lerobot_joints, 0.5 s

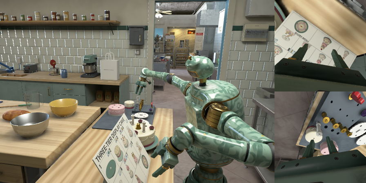R joints 125 75 -114 44 147 -103 -36, 480 -671 149, 32 22 -92, -58 82 0, 39. L joints 111 108 -95 131 114 -71 49, 401 401 134, 51 -28 -81, -3 94 -34, 80. Torso joints 261. Base. Camera 473 1105 637, 1 -97 -26, -100 -1 1
{"right_j1.pos": 124.9, "right_j2.pos": 75.3, "right_j3.pos": -114.0, "right_j4.pos": 43.7, "right_j5.pos": 147.5, "right_j6.pos": -102.6, "right_j7.pos": -36.4, "right_grip.pos": 35, "left_j1.pos": 111.1, "left_j2.pos": 108.2, "left_j3.pos": -94.7, "left_j4.pos": 131.4, "left_j5.pos": 114.3, "left_j6.pos": -70.9, "left_j7.pos": 49.3, "left_grip.pos": 73, "t1.pos": 260.8, "forward.pos": 0.0, "left.pos": 0.0, "turn_left.pos": 0.0}

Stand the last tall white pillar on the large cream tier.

{"right_j1.pos": 121.2, "right_j2.pos": 75.9, "right_j3.pos": -113.7, "right_j4.pos": 44.0, "right_j5.pos": 147.4, "right_j6.pos": -98.7, "right_j7.pos": -39.3, "right_grip.pos": 35, "left_j1.pos": 111.1, "left_j2.pos": 108.2, "left_j3.pos": -94.7, "left_j4.pos": 131.4, "left_j5.pos": 114.3, "left_j6.pos": -70.9, "left_j7.pos": 49.2, "left_grip.pos": 73, "t1.pos": 260.7, "forward.pos": 0.0, "left.pos": 0.1, "turn_left.pos": 0.0}
